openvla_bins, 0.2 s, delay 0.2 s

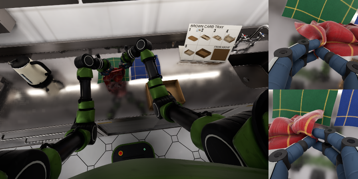R -68 -163 852, -25 27 93, 93 -19 30, 0, tips 0 -3 144, 12 7 145, -12 4 147. L -185 -116 830, -1 21 98, 93 -37 9, 0, tips 0 12 143, 12 2 145, -12 1 144. Base. Camera 873, 0 -48 -88

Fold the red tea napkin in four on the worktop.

125 117 118 134 128 130 0 128 128 128 128 128 128 128 128 128 123 113 121 133 132 133 0 128 128 128 128 128 128 128 128 128 128 128 128
